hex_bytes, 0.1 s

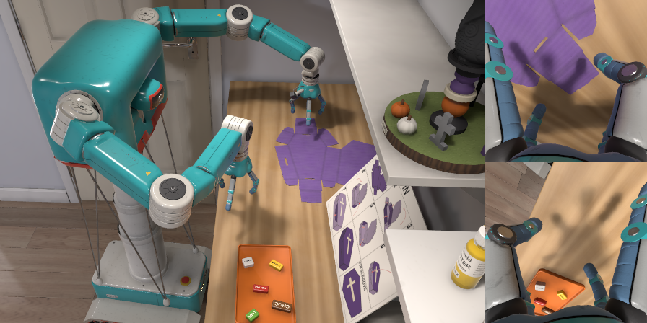R -11 901 907, 0 100 0, 97 0 -26, 75, tips 0 -45 123, 92 0 112, 0 44 123, -92 0 112. L 245 925 1341, 0 100 0, -100 0 5, 85, tips 0 49 124, 91 0 113, 0 -49 123, -94 0 111. Base. Camera 998, 0 66 75, 100 -1 0

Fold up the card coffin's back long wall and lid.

80080080080080080065A8008008008148007F38008008007E78007E77FB7FF864800800800512800800800800800800800800800800800800800800800
